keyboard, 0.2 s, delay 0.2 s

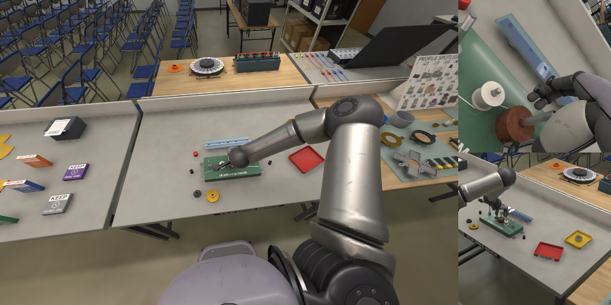R 12 592 365, 1 100 0, -13 0 99, 52, tips 13 7 105, 20 72 105, 6 71 105, -8 34 56. Base. Head -8 55. Camera 1451, 0 82 57, 100 0 0

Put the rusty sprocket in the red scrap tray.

> f1 x1
